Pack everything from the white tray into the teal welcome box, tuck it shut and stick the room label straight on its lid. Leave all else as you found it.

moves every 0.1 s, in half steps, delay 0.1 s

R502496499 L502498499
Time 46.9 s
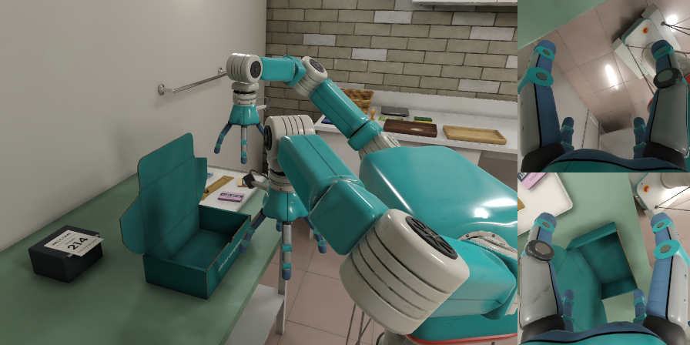C523 R491583485501600500503500400126t500427623i572500623m500572623r428500623e537542540 L512597394501600500497500600126t500573623i573500623m500427623r427500623e536556327

B502500506
B507500520
B514501539
L501498497 B519502552
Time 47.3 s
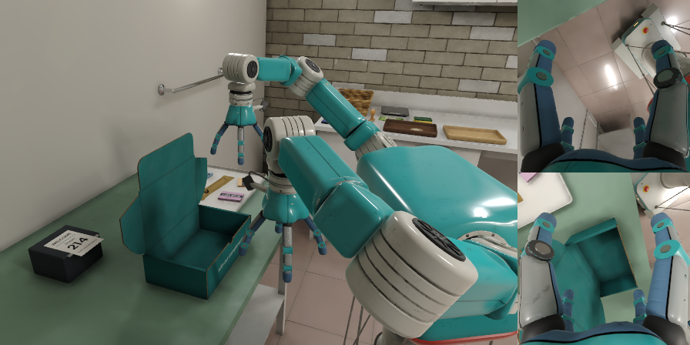C523 R487582482500600500507500400126t500427623i572500623m500572623r428500623e533542539 L512597391501600500494500600126t500573623i573500623m500427623r427500623e537556325

R496500495 B520503556
B519505548
B516507530
R501498502 B509509509
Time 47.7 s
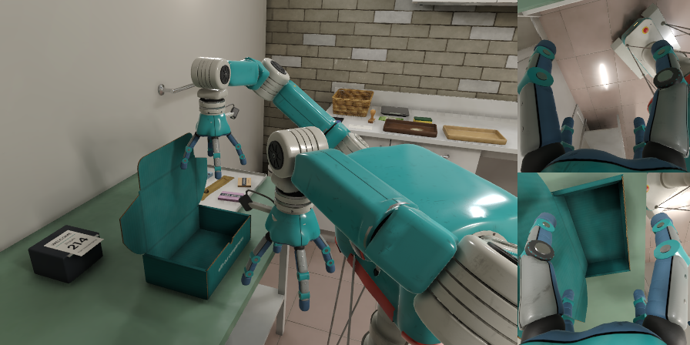C523 R472582459501600500525500403126t500427623i572500623m500572623r428500623e507542524 L514597375501600500475500597126t500573623i573500623m500427623r427500623e551556315

R503498507 L501496504
hold
hold
hold
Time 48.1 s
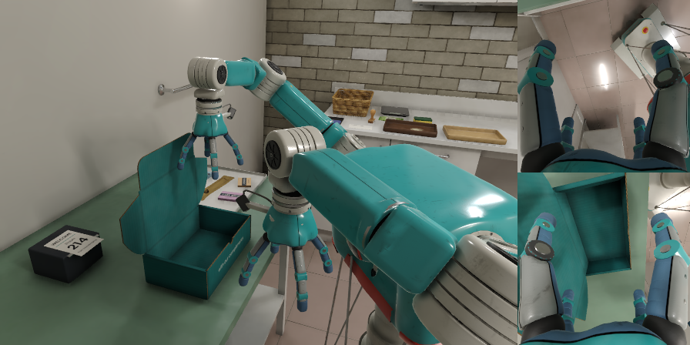C523 R472582460500600500525500403126t500427623i572500623m500572623r428500623e504542523 L513596375501600500476500597126t500573623i573500623m500427623r427500623e550555314

hold
hold
hold
hold
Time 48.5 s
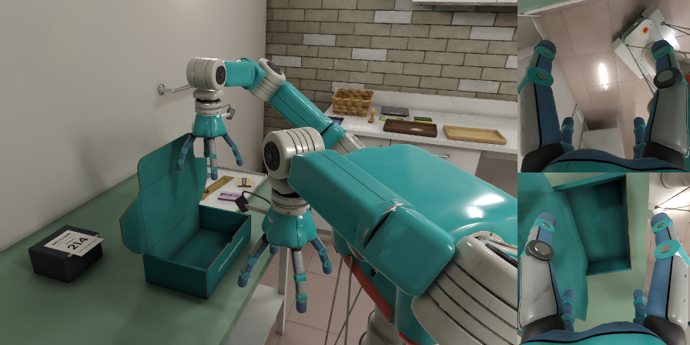C523 R471583460501600500525500403126t500427623i572500623m500572623r428500623e504542523 L512597375501600500475500597126t500573623i573500623m500427623r427500623e550556314

hold
hold
R522496523 L504496500500482500500 B500500500
R542498550 L505496502500462500500
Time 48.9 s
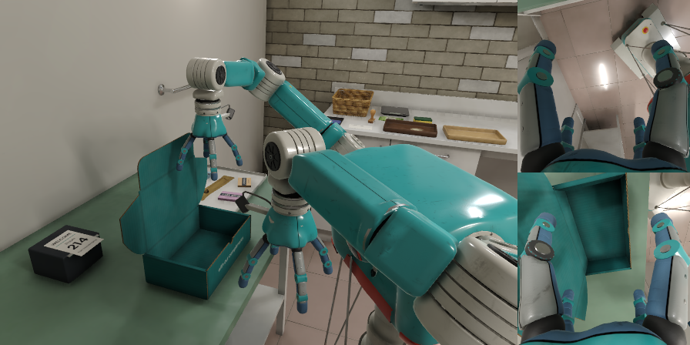C523 R472583460501600500525500403126t500427623i572500623m500572623r428500623e504542523 L513597375501600500473500596126t500573623i573500623m500427623r427500623e551556314

R559496571 L510492504500446500500
R566498583 L510492503500438500500
R568502589e556516590 L509494501500434500500
R565504592500502500500 L512494502499432503500
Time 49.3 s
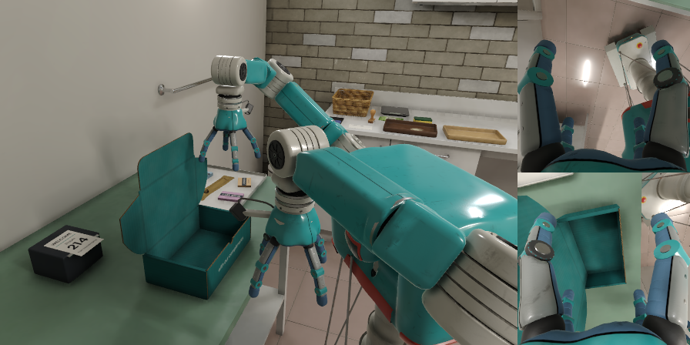C523 R484583476500600500525500403126t500427623i572500623m500572623r428500623e511544539 L514596375501600500436500577126t500573623i573500623m500427623r427500623e552553315

R550516596500508500500 L512492502498432501500
R527532599501514497500 L510492503500434500500e515480505
R501544599501518497500 L508494503500434500500e516480502
R485552597500522500500 L512494502500434500500
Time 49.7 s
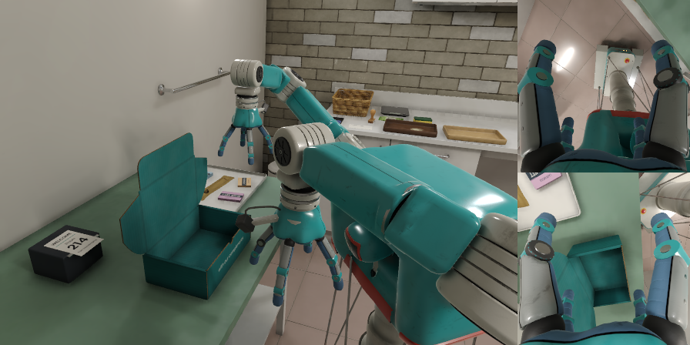C523 R491590501501600500516500401126t500427623i572500623m500572623r428500623e526555562 L516595376501600500404501529126t500573623i573500623m500427623r427500623e556549315

R477556593500522500500 L512494502501434502500
R472558591502524499500 L510494503501432502500
R471556589503524501500 L510492503500432500500
R471556589501524502500 L510492503500434500500e516480507
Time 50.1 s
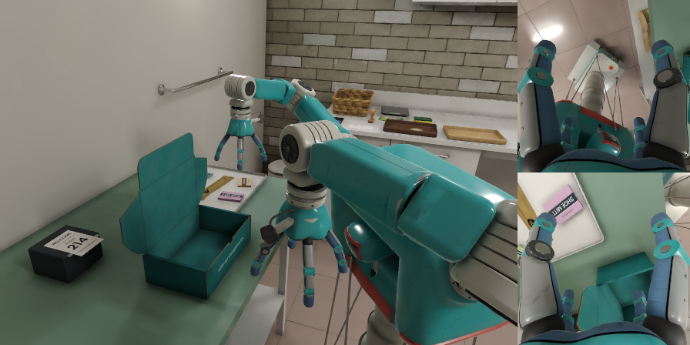C523 R485603521501600500498500400126t500427623i572500623m500572623r428500623e536565571 L518594376500600500402500478126t500573623i573500623m500427623r427500623e558546316

R474556590501524502500 L512494502500434500500
R474554586501522502500 L512494502500436500500
R478542569500516500500 L507494501500448500500
R485530549500512500500 L504494500501462502500
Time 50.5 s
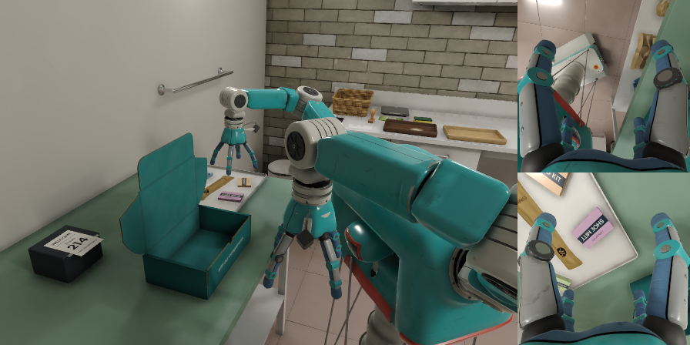C523 R479615539500600499482500402126t500427623i572500623m500572623r428500623e542570574 L520593376500600500422500437126t500573623i573500623m500427623r427500623e561542317

R493514526 L504496500501480502500
R499502509503502501500 L504498500500494500500
hold
R501496497500500500500 L500498500
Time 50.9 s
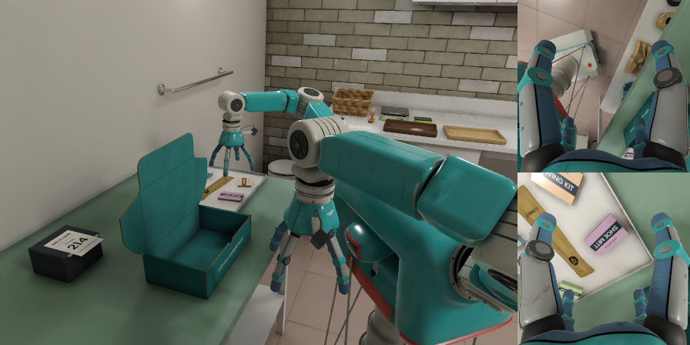C523 R478617542500600500479500402126t500427623i572500623m500572623r428500623e543570575 L521593376500600500429500430126t500573623i573500623m500427623r427500623e562542317

hold
hold
hold
L503496501
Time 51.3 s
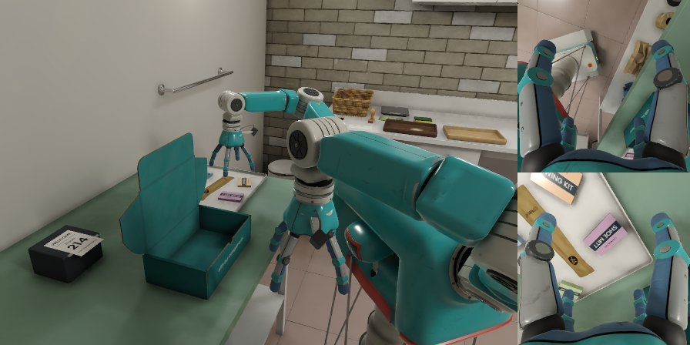C523 R478617542500600500479500402126t500427623i572500623m500572623r428500623e543570574 L521593376500600500428500430126t500573623i573500623m500427623r427500623e562542317

R502494499
hold
hold
hold
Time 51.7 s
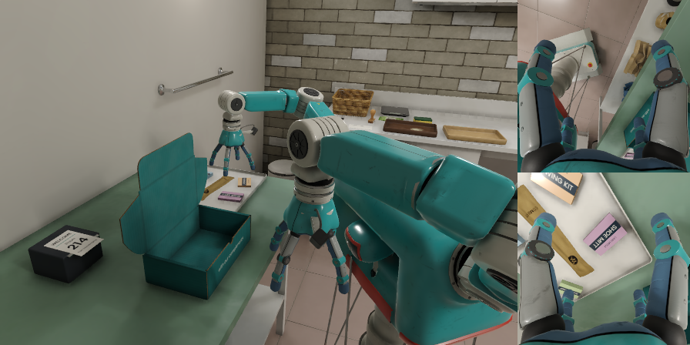C523 R478617542500600500479500402126t500427623i572500623m500572623r428500623e543570574 L521593377500600500428500430126t500573623i573500623m500427623r427500623e562542317

Ri502500499r498500499
Ri508500496r492500496
Ri516500491r484500491
Ri516500491r484500491
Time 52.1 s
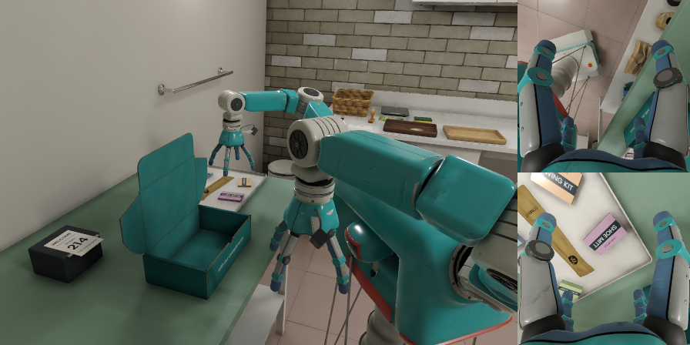C523 R478617542500600500479500402126t500427623i579500620m500572623r421500620e543570574 L521593377500600500428500430126t500573623i573500623m500427623r427500623e562542317

hold
Ri510500493r490500493
Ri508500494r492500494
hold
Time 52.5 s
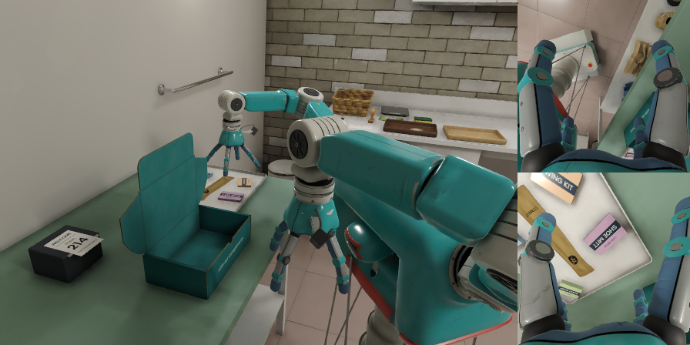C523 R478617542500600500479500402126t500427623i592500612m500572623r408500612e543570574 L521593377500600500428500430126t500573623i573500623m500427623r427500623e562542317

hold
R502504499t500508500m500492500
R502508499t500512500m500488500
R502512499t500511500m500489500
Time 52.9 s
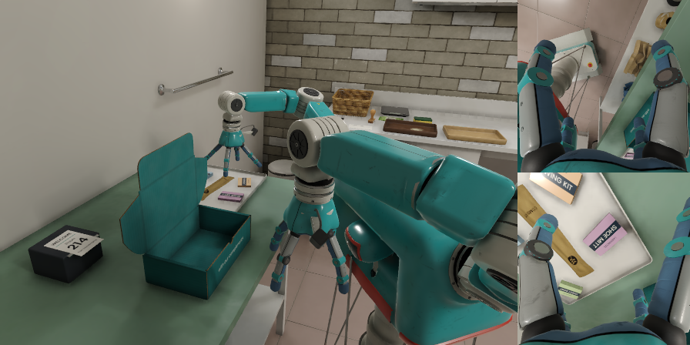C523 R478617542500600500479500402123t500432624i596500609m500568624r404500609e543570574 L521593377500600500428500430126t500573623i573500623m500427623r427500623e562542317

R502514499t500509499m500490499
R502518499t500507500m500490500
R502520499t500505500m500489500
R502520499t500505500m500488500
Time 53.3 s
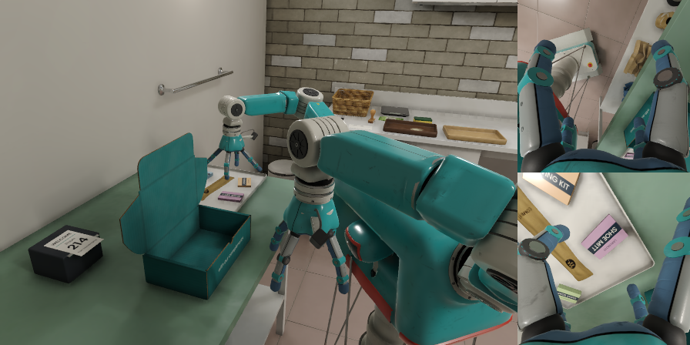C523 R478622542500600500479500402095t500444623i596500609m500553623r404500609e543571575 L521593377500600500428500430126t500573623i573500623m500427623r427500623e562542317

R502522499t500506500m500489500
R502524499t500507500m500496500
R502524499t500508500m500495500
R502522499t500508500
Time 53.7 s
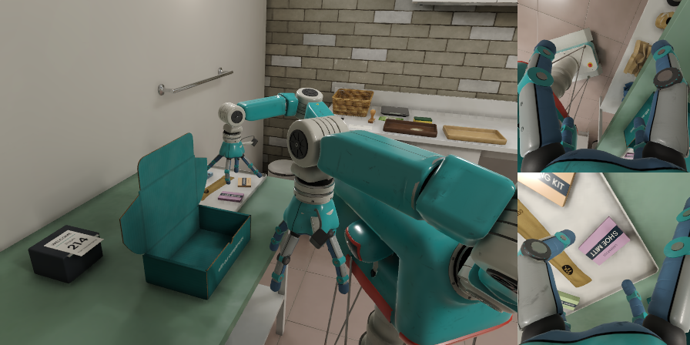C523 R478627541500600500479500402080t500451623i596500609m500545623r404500609e543571575 L521593377500600500428500430126t500573623i573500623m500427623r427500623e562542317

R502520499t500499500m500494499
R502518499t500510498i498500501m500479495r502500501
R502516499t500503499i500500499m500495499r500500499
R500516500t500515498i499500501m500486497r501500501
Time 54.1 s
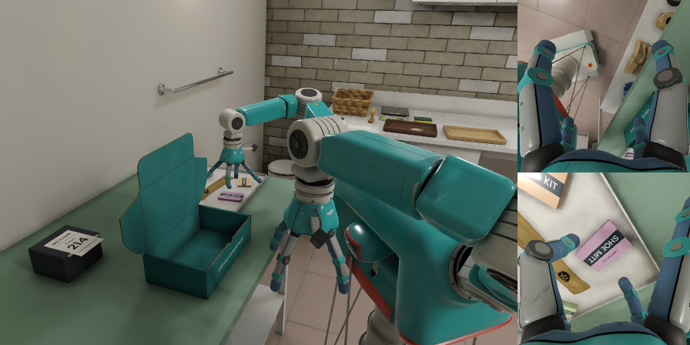C523 R478633541500600500479500402057t500460622i593500611m500531621r407500611e543571575 L521593377500600500428500430126t500573623i573500623m500427623r427500623e562542317

R500514500t500499501i503500497m500511502r497500497
R502514499t500497501i503500497r497500497
R502514499i503500497r497500497
R503512501i502500498r498500498
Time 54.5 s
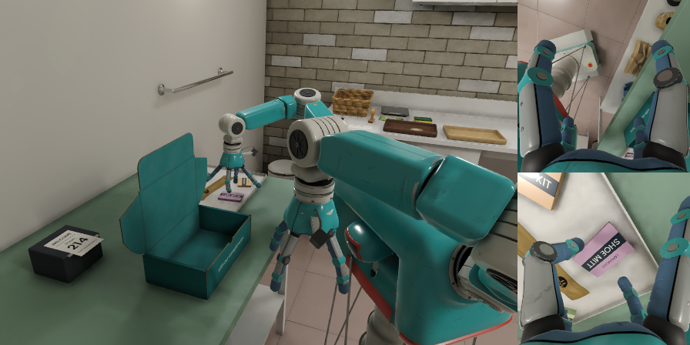C523 R478636541500600500479500402065t500460623i593500611m500538623r407500611e542571575 L521593377500600500428500430126t500573623i573500623m500427623r427500623e562542317

R501512502i502500498r498500498
R500512500
R500510500i502500498r498500498
R500508500i504500496r498500498 L502496499
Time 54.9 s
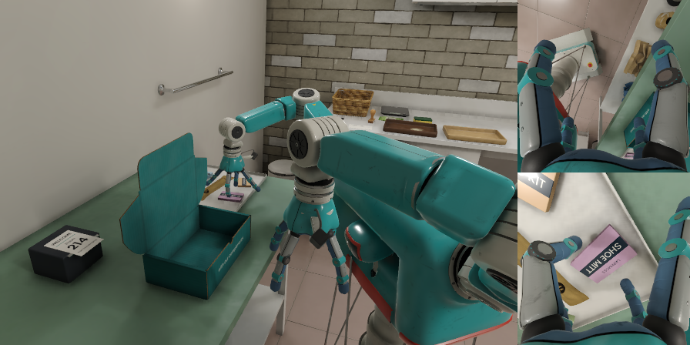C523 R478639541500600500479500402069t500459623i592500612m500541623r408500612e541571574 L521593377500600500428500430126t500573623i573500623m500427623r427500623e562542317

R502506499r498500498
Rr498500498
hold
hold
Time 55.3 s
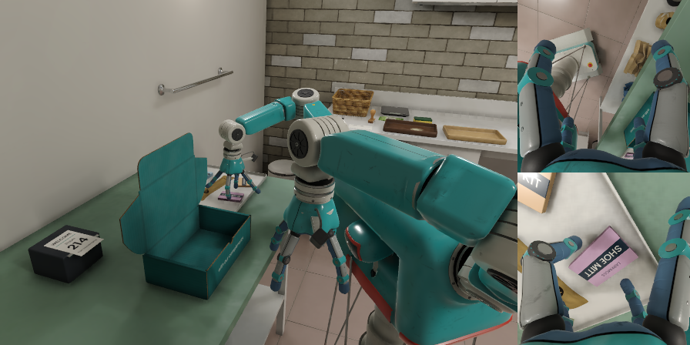C523 R478641541500600500479500402069t500459623i592500612m500541623r410500614e541571574 L521593376500600500428500430126t500573623i573500623m500427623r427500623e562542317

Rr496500497
hold
R501498502
Rr497500497
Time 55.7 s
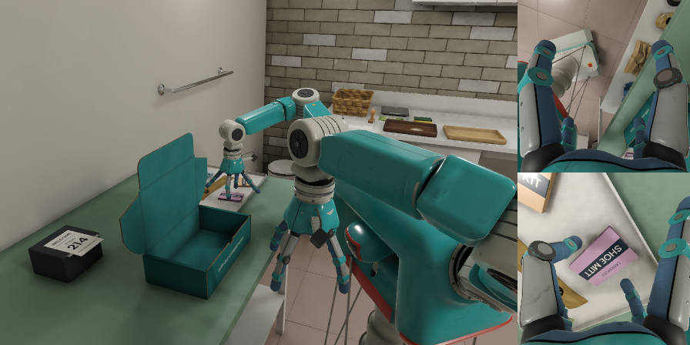C523 R478641541500600500479500402069t500459623i592500612m500541623r408500612e541571574 L521593376500600500428500430126t500573623i573500623m500427623r427500623e562542317

Rr497500497
Rr497500497
hold
Rr497500497
